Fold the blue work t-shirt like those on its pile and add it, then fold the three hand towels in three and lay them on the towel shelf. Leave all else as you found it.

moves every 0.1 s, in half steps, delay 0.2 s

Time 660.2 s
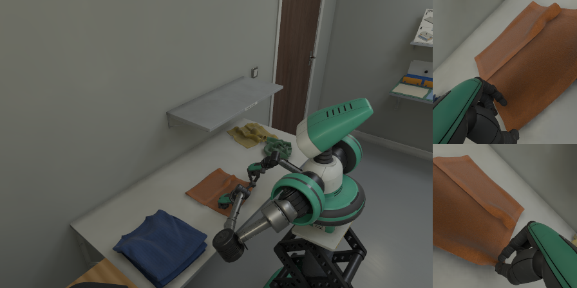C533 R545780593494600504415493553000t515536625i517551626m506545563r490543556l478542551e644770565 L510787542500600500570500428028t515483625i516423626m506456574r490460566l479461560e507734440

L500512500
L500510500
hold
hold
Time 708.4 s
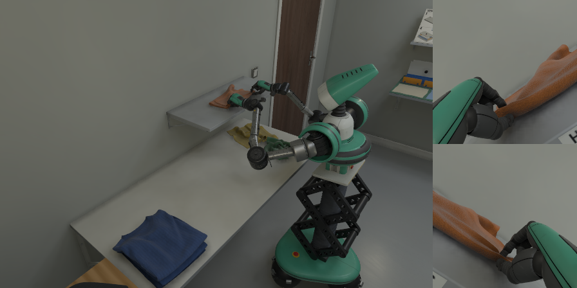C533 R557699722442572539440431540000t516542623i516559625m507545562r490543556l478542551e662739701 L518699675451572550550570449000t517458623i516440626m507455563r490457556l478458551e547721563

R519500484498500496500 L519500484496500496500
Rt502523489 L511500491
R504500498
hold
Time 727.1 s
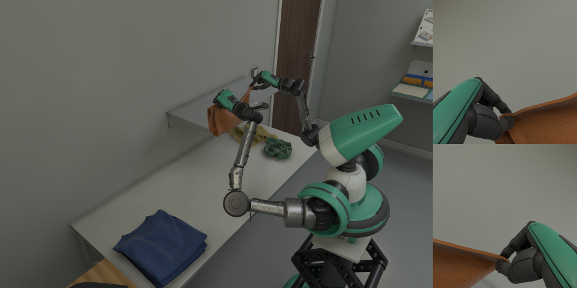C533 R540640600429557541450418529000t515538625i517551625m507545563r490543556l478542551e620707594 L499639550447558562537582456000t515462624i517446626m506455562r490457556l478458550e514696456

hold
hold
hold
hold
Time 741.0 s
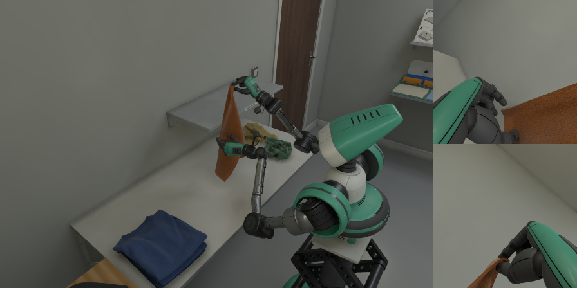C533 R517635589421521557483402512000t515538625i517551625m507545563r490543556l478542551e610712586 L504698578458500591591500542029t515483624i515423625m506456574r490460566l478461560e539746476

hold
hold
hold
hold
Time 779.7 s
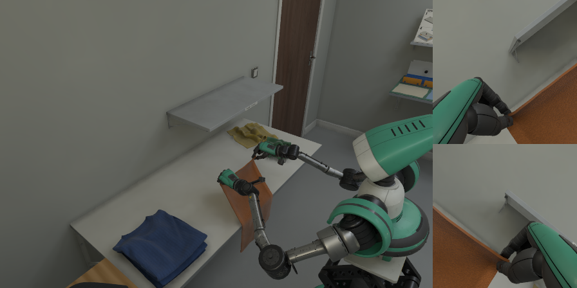C533 R546739594443576530432435535000t514539624i517551626m507545563r490543556l478542551e667753558 L503739542460577550548564440000t514460625i516447626m506455563r490457556l478459551e546731419

hold
hold
hold
hold
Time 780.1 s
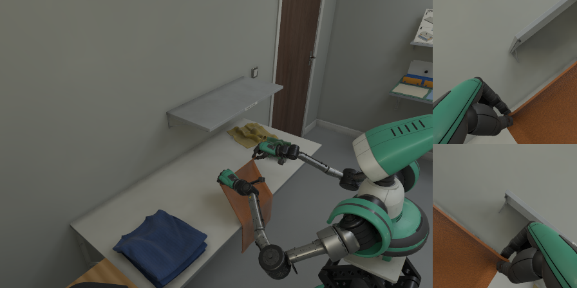C533 R546739594443576530432435535000t514539624i517551626m507545563r490543556l478542551e667753558 L503739542460577550548564440000t514460625i516447626m506455563r490457556l478459551e546731419

hold
hold
hold
hold
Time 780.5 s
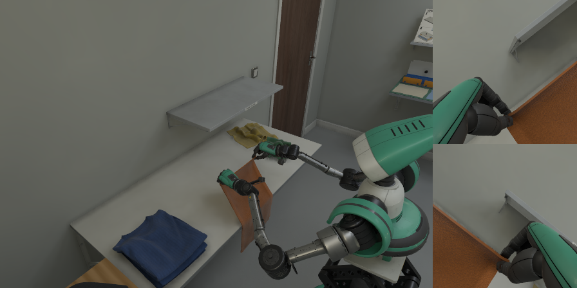C533 R546739594443576530432435535000t514539624i517551626m507545563r490543556l478542551e667753558 L503739542460577550548564440000t514460625i516447626m506455563r490457556l478459551e546731419

hold
hold
hold
hold
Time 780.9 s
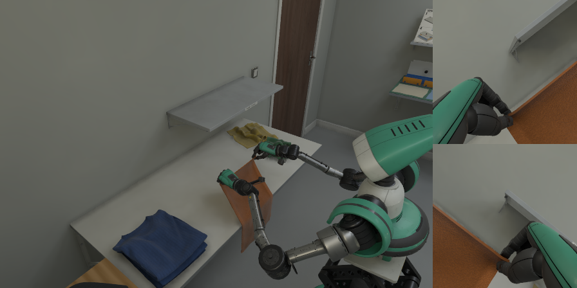C533 R546739594443576530432435535000t514539624i517551626m507545563r490543556l478542551e667753558 L503739542460577550548564440000t514460625i516447626m506455563r490457556l478459551e546731419

hold
hold
hold
hold
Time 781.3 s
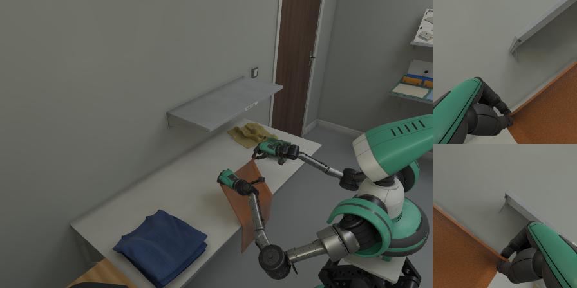C533 R546739594443576530432435535000t514539624i517551626m507545563r490543556l478542551e667753558 L503739542460577550548564440000t514460625i516447626m506455563r490457556l478459551e546731419

hold
hold
hold
hold
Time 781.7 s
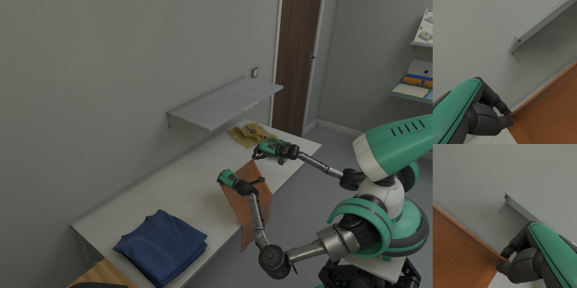C533 R546739594443576530432435535000t514539624i517551626m507545563r490543556l478542551e667753558 L503739542460577550548564440000t514460625i516447626m506455563r490457556l478459551e546731419

hold
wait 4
B502500500
B507500500
B514500500
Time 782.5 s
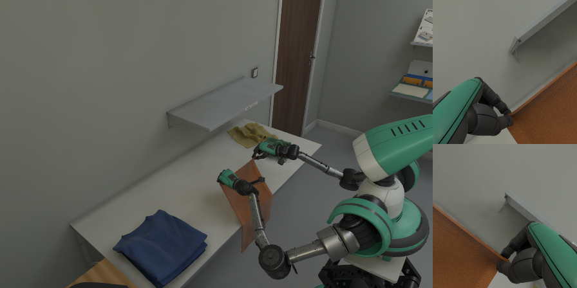C533 R546739594443576530432435535000t514539624i517551626m507545563r490543556l478542551e667753558 L503739542460577550548564440000t514460625i516447626m506455563r490457556l478459551e546731419

B521501500
L496504504500500500500 B526501499
B530501499
B534501500
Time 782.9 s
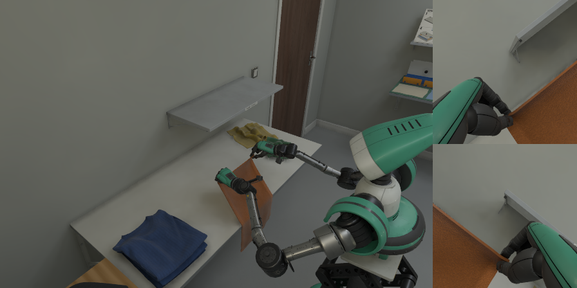C533 R543739597443576530433435535000t514539624i517551626m507545563r490543556l478542551e663753561 L500739545460577550547564440000t514460625i516447626m506455563r490457556l478459551e542731422

B537501500
B539501499
B539501499
B539502500
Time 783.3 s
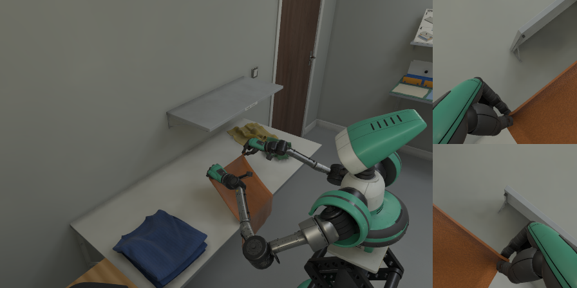C533 R532739605443576530432435535000t514539624i517551626m507545563r490543556l478542551e653753569 L489739554460576551547564440000t514460625i516447626m506455563r490457556l478459551e531731431

B537502500
B534501499
B530501499
B526501500
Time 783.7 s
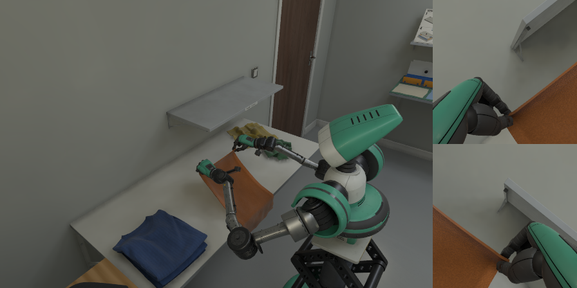C533 R519739616443576530432436536000t514539624i517551626m507545563r490543556l478542551e640753579 L476739564460577551547564440000t514460625i516447626m506455563r490457556l478459551e518731441

B521501500
B515500500
B508500500
hold
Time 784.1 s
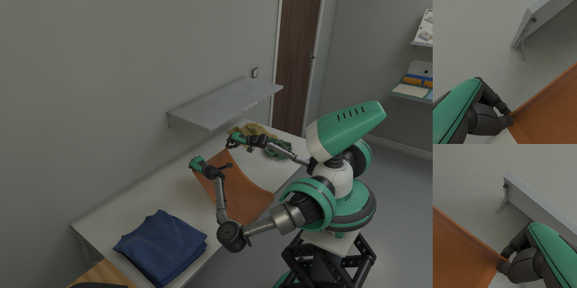C533 R509740623443577530432436536000t514539624i517551626m507545563r490543556l478542551e630753587 L466739572461577551547564440000t514460625i516447626m506455563r490457556l478459551e508731449

hold
hold
hold
hold
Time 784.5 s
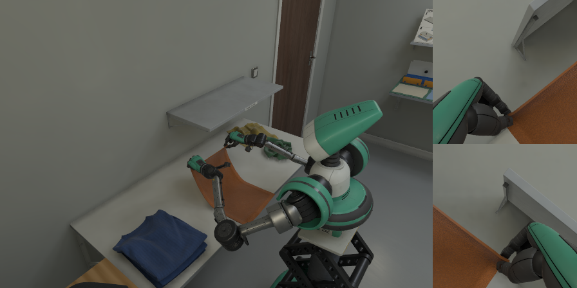C533 R509739624443576530433435536000t514539624i517551626m507545563r490543556l478542551e630753587 L466739572460577551547564440000t514460625i516447626m506455563r490457556l478459551e508731449

hold
hold
hold
hold
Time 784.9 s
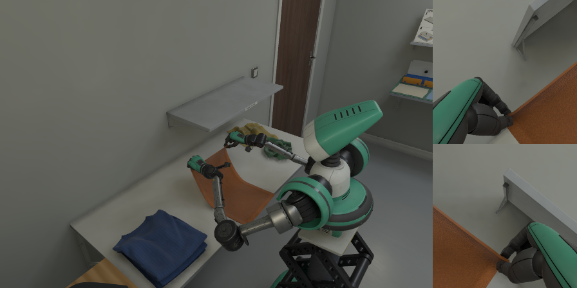C533 R509739624443576530432436536000t514539624i517551626m507545563r490543556l478542551e630753587 L465739572460577551547564440000t514460625i516447626m506455563r490457556l478459551e508731449

hold
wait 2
R496504504 L496504504
R491510509500500502500 L491510509502500502500
R483516516502502504500 L483516516502498502500
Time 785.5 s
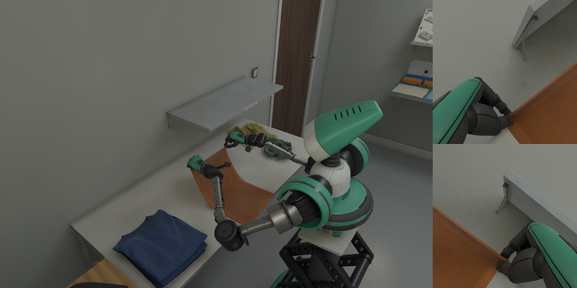C533 R509739624443576530432435536000t514539624i517551626m507545563r490543556l478542551e630753587 L465739572460577551547564440000t514460625i516447626m506455563r490457556l478459551e508731449

R480518518502502504500 L480518518504498504500
R478520520502502504500 L478520520504498504500
R478522522502502504500 L478522520504498504500
R476522522503502506500 L478522522504498504500
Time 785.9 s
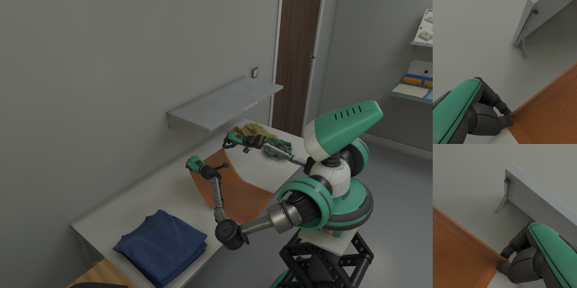C533 R506742627442575532434434536000t514539624i517551626m507545563r490543556l478542551e628753586 L462742575459575552547566441000t514460625i516447626m506455563r490457556l478459551e509733453

R476520522503502506500 L478522522504498504500
R478520520502502504500 L478520522504498504500
R480520518502502504500 L480518520504498504500
R483516516 L483516516
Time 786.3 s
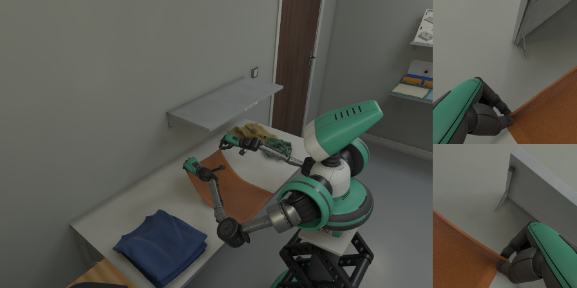C533 R500747632440572534437431536000t514539624i517551626m507545563r490543556l478542551e622753584 L457747581456572554546569444000t514460625i516447626m506455563r490457556l478459551e511737460

R487510511502500504500 L487512511502498502500
R495506507 L493504507
hold
hold
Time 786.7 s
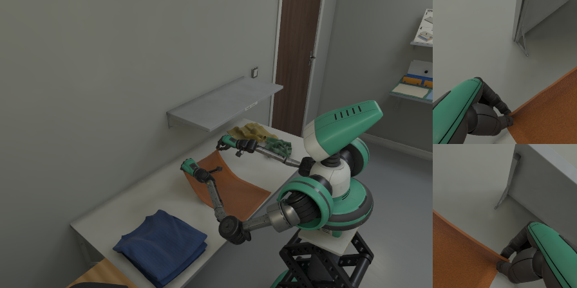C533 R496750635439571535438429535000t514539624i517551626m507545563r490543556l478542551e620752584 L454750584455571554545570446000t514460625i516447626m506455563r490457556l478459551e513739463

hold
R500498500
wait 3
R492500505 L492498505
R485500511502500502500 L485498511502500502500
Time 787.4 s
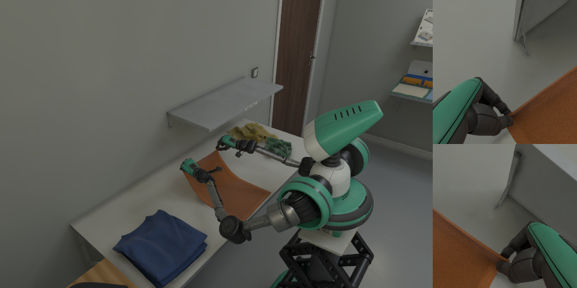C533 R496750635438570535439429535000t514539624i517551626m507545563r490543556l478542551e620752584 L453751584455571554545571446000t514460625i516447626m506455563r490457556l478459551e513739464

R478498518502500504500 L480500518
R476500522502500504500 L476502520504500504500
R474500522502500504500 L472500523
R474500522502500504500 L474498522504500504500
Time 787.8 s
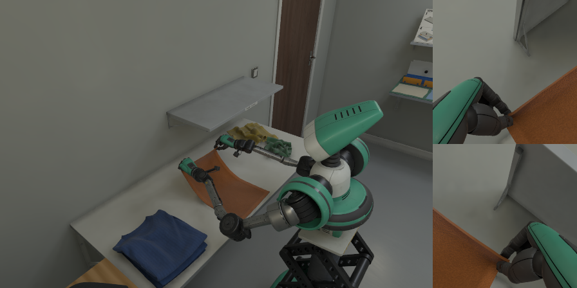C533 R493750638437569536440428534000t514539624i517551626m507545563r490543556l478542551e617751584 L450751587454570555545572447000t514460625i516447626m506455563r490457556l478459551e513739467

R478498518 L476496520
R483498514502500502500 L481500514502498502500
R491498507 L491498507
R496498502500500502500 L498498502
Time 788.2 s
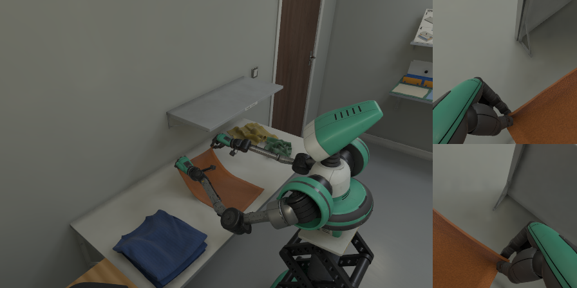C533 R487751643436567537441426533000t514539624i517551625m507545563r490543556l478542551e610745585 L444751591453567557544574449000t514460625i516447626m506455563r490457556l478459551e515738475

hold
hold
R502500500
hold
hold
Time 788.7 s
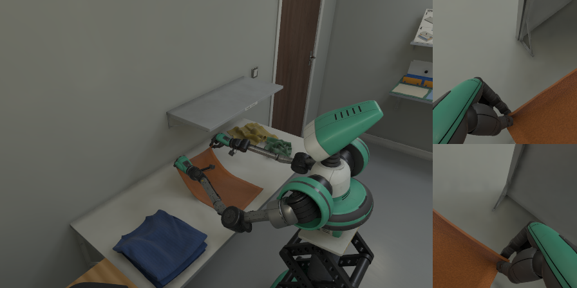C533 R487750643435567537442426533000t514539624i517551625m507545563r490543556l478542551e609745584 L444750592452567557544574449000t514460625i516447626m506455563r490457556l478459551e515738476

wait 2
R504502496 L506504495
R509506493500502498500 L511508491
R513510491 L515510487498500500500e496504478
R515510489 L517510486498500498500e494504476
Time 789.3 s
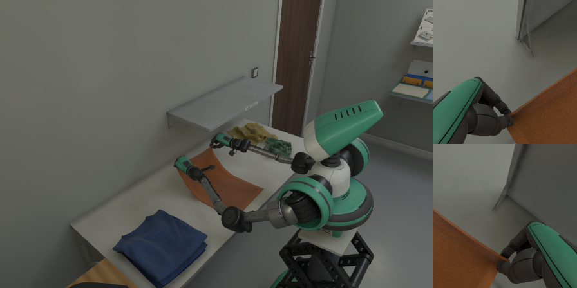C533 R487751643435567537442426533000t514539624i517551625m507545563r490543556l478542551e610746584 L444751591452567557544574449000t514460625i516447626m506455563r490457556l478459551e516739475

R517512486498500498500 L519510484e498508478
R519514484498502496500 L523516484498500498500e502514476
R519514482 L522514482498498498500e504512476
R520520482498500496500 L524520480496498496500e504516476
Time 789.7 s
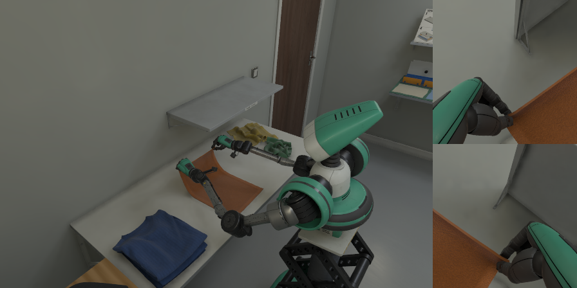C533 R490753641437568537441427534000t514539624i517551625m507545563r490543556l478542551e613749583 L447753589453568556544573448000t514460625i516447626m506455563r490457556l478459551e515740471

R520516482 L526516480e506514473
R524520480498502496500 L526520478498500498500e505516471
R526520480 L528520477498500498500
R526522478498502496500 L530522475496498496500
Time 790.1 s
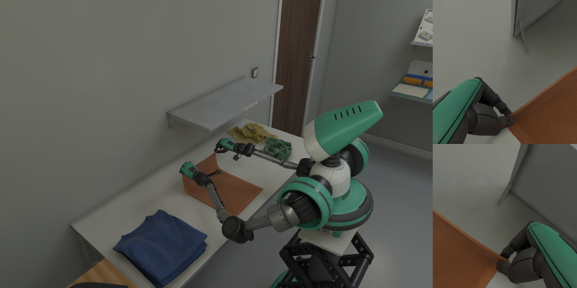C533 R494757637438570536440428535000t514539624i517551626m507545563r490543556l478542551e617753581 L452757585453570554546571447000t514460625i516447626m506455563r490457556l478459551e516743466

R526520478 L530520475
R526522478498500496500 L530522475498498496500
R528524477498500496500 L530524475
R528524477498502496500 L530524475496500498500
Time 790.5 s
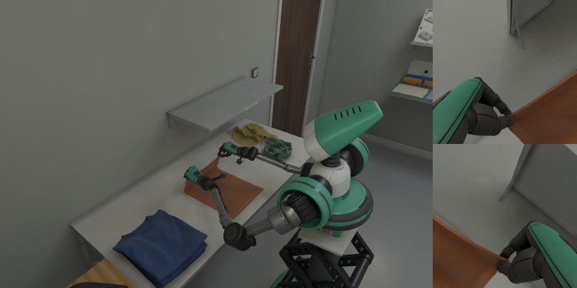C533 R500762632441572536439430537000t514539624i517551626m507545563r490543556l478542551e623759576 L459762579454572552548569446000t514460625i516447626m506455563r490457556l478459551e518747458

R528526475498502496500 L530526475496500498500
R526526476 L528526475496498496500
R526528478498502496500 L528528477
R526528480 L528526477498498498500
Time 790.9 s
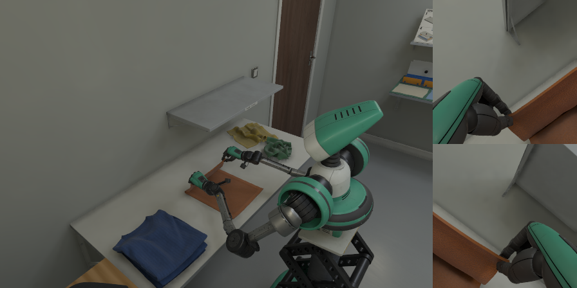C533 R505767628443574535437432539000t514539624i517551626m507545563r490543556l478542551e628762573 L465767574455574550549568445000t514460625i516447626m506455563r490457556l478459551e520750454

R524528480 L528528477e512508477
R524528480500502498500 L526528480498498498500e510508479
R522526480498502496500 L524528480
R522528482 L522528480498500498500
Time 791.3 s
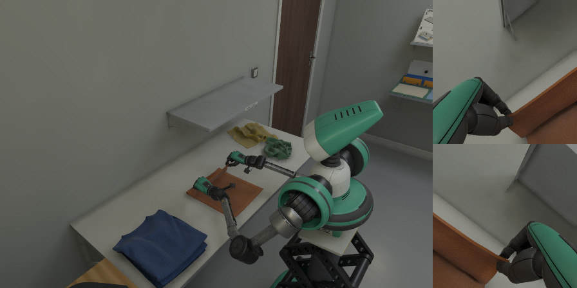C533 R511773623444575535437434540000t514539624i517551626m507545563r490543556l478542551e633766569 L470773569455575549551566445000t514460625i516447626m506455563r490457556l478459551e523752449

R521526484 L520524482498500498500
R519526484500502498500 L521526484498498496500
R517522484498502496500 L519524484
R517522484 L517522486498498498500
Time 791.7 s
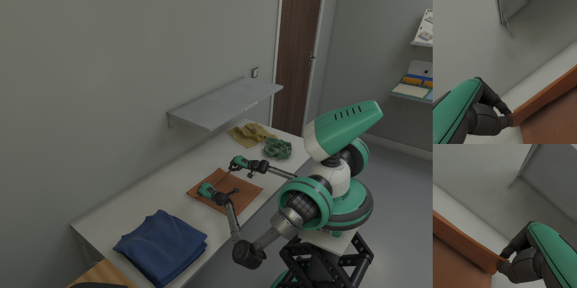C533 R516779619446576535436435541000t514539624i517551626m507545563r490543556l478542551e637768564 L475779565456576547552565444000t514460625i516447626m506455563r490457556l478459551e526754445

R515522487498502498500 L515522487496498498500
R513520489498502498500 L515518489
R509514491 L513516491498500498500
R509512493500500498500 L509512493
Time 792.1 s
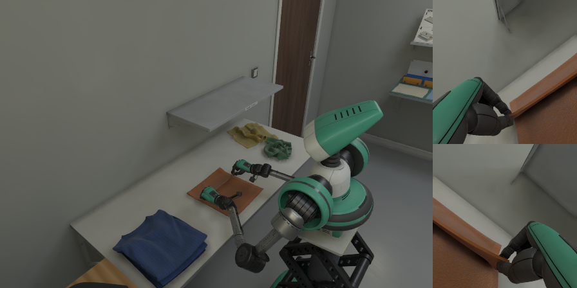C533 R519784616448578535435437543000t514539624i517551626m507545563r490543556l478542551e640770560 L479783562457578545554563444000t514460625i516447626m506455563r490457556l478459551e529756443

L506508495
R502504500
hold
R500500500
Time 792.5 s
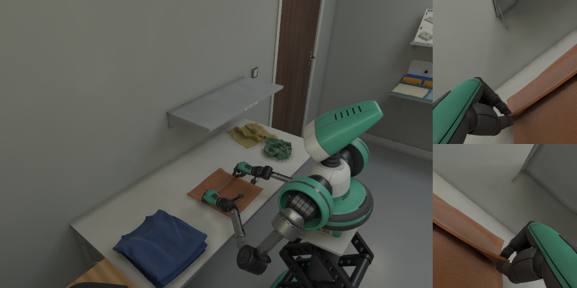C533 R521786615449579534435438544000t514539624i517551626m507545563r490543556l478542551e641770559 L481786561457579545555562443000t513460625i516447626m506455563r490457556l478459551e530757441

hold
hold
hold
R500500498
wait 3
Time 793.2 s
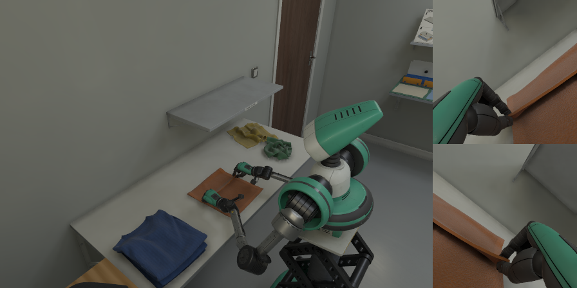C533 R521786615449579534435438544000t514539624i517551626m507545563r490543556l478542551e641770558 L481786561457579545555562443000t513460625i516447626m506455563r490457556l478459551e530757441

R500498500t504521491i504479490m500500501r500500501l500500501 L500498500t504474489i505525489m500500501r500500501l500500501
R500496500t502509496i501493496m500499505r500499504l501499503 L500496500t503489495i502511495m500501505r500502503l500500503
Rt502495499i499508499m500501507r500498508l501498507 Lt502506499i500494499m500502508r500501505l501502507
R500496500t501489501i498514500m500499509r500499505l500498505 L502496500t502511499i499488499m500500506r500502505l500502504
R500494500t502488501i499514500m499499507 L502496500t502512499i498487499m500500503l500501502
R500494500i499509501r500500502l500500502 L500494500t501509500m500500502r500500502l500500502
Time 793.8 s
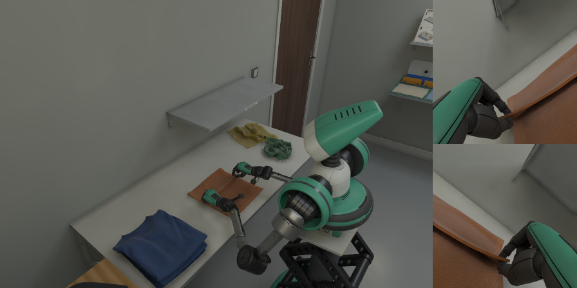C533 R521786615449579534435438544001t515535624i516558625m507545570r490541562l479540557e641770559 L481786561457579545555562443000t515464624i516443625m506457570r490459561l478460556e530757441

R500496500t500497500i500502500 Lt500503500i499497500m500500502r500500502
Rr500500502 L500496500m500500502r500500502
R500498500t500501500r500500502l501500501 Lm500500502r500500502l501500502
Lt500499500m500500502r500500502
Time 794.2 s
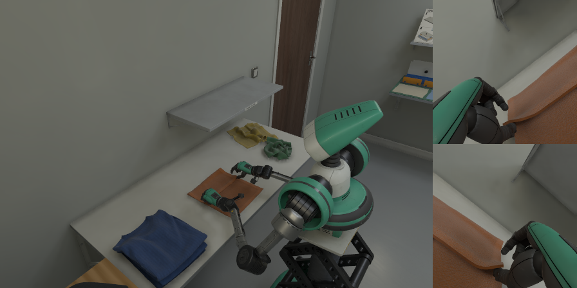C533 R520785615449579534435438544013t515527624i515566625m506544574r490541564l478539558e641770559 L481785561457579545555562443012t515473624i515434625m506456572r490459564l478460558e530757441

Rr500499501
Rl500500501 Lr500501501
R502498500 L502498498
R507496493498500498500e511498507 L507496493498500498500
R517494486497500494500 L515494487496500496500
R524490478495500492500 L524492482493500495500
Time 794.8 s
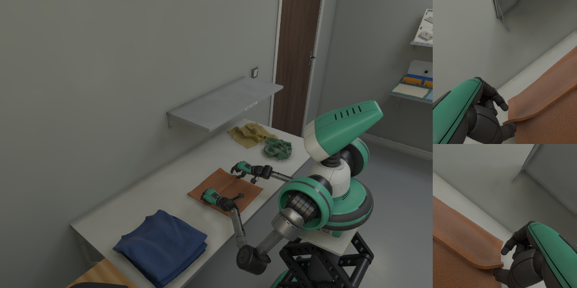C533 R521785615449579534435438544012t515528624i515565625m506544574r490540566l479539560e641770559 L481785561457579545555562443011t515472624i515434625m506457574r490460566l479460560e530757441

R530488475495500492500 L528490477493500493500
R534484473491502489500 L532484475489498489500
R534484473491502485500 L530482473487498487500e480476482
R520488482493500489500 L521488484491500491500
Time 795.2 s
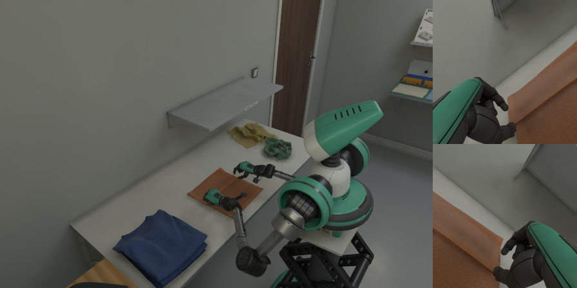C533 R525783611452582532432442545012t515528624i515565625m506544574r490540566l479539560e646770560 L485783557460582541557558441011t515472624i515434625m506457574r490460566l479460560e529755437

R507496493 L507496493
hold
hold
hold
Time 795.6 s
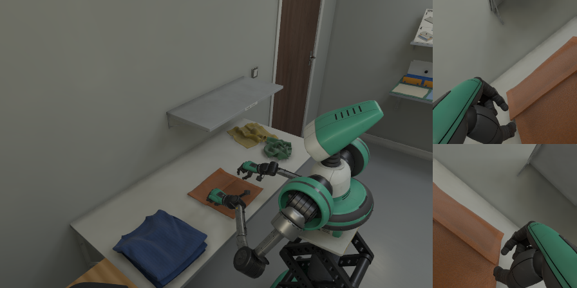C533 R530781607458586528428450548012t515528624i515565625m506544574r490540566l479539560e649770560 L490781553465586536561550438011t515472624i515434625m506457574r490460566l479460560e526752435

hold
R517490486493502493500t500494500i500506500 L515490489491498493500t500507500i500493500
R534480471488502483500t500489500i500511500 L532482477485498485500t500511500i500490500
R543478464486502477500 L542478470482500481500
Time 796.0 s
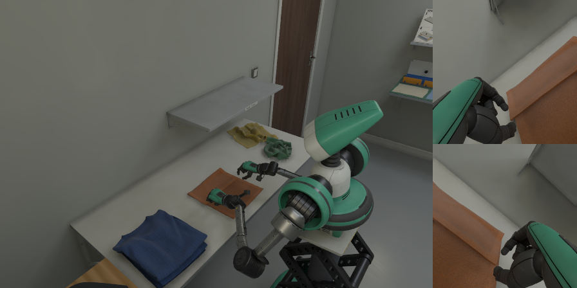C533 R530781607459587528428450549012t515528624i515566625m506544574r490540566l479539560e648770560 L490781553465587536561550438012t515472624i515434625m506457574r490460566l479460560e526752435

R545484464484502477500 L544484470480500480500
R543490464482502476500 L542490470478498480500
R541498466482502476500e501498510 L542498470478498480500
R539504468484500475500 L540506472480498480500
